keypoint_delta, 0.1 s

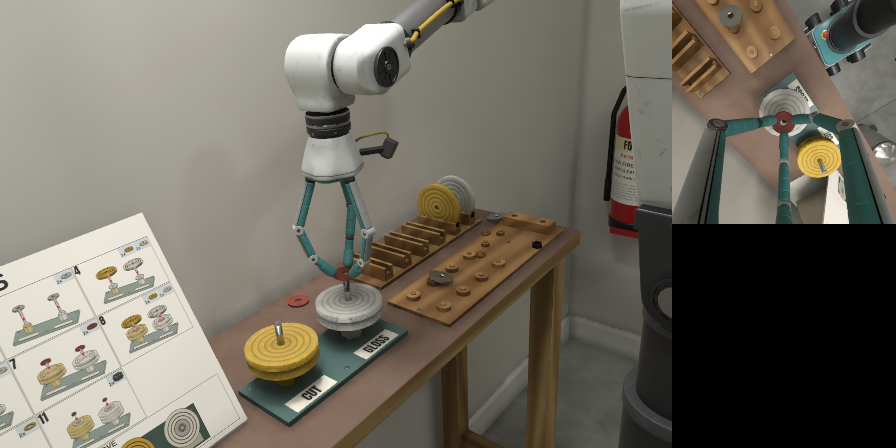R -31 398 764, -1 100 0, -33 0 -94, 24, tips 0 -19 198, 17 9 198, -14 8 198. Base. Camera 515, -4 39 92, 99 10 0

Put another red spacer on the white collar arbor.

R498503498496501486505501514t500504499i493496498m507496498 B500500500
